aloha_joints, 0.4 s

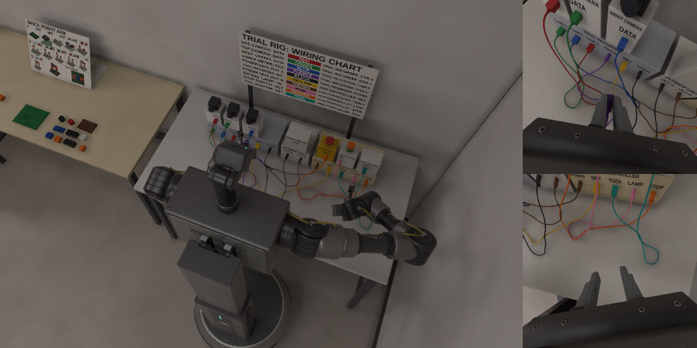R joints 59 70 -87 131 -54 -35 112, 391 -342 211, 34 16 -93, 42 -91 0, 36. L joints 14 2 -18 114 -45 -106 76, 506 155 211, 48 15 -86, 29 -96 -1, 12. Torso joints 928. Base. Camera -400 -306 1874, 44 19 -88, 37 -93 -1
[0.237, 0.033, -0.310, 1.991, -0.786, -1.849, 1.330, 0.11, 1.028, 1.219, -1.518, 2.292, -0.942, -0.618, 1.953, 0.33, 0.928, 0.000, 0.000, 0.000]

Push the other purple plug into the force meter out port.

[0.387, 0.002, -0.581, 1.771, -0.799, -1.757, 1.512, 0.00, 1.028, 1.219, -1.518, 2.291, -0.941, -0.617, 1.952, 0.33, 0.928, 0.000, 0.000, 0.000]
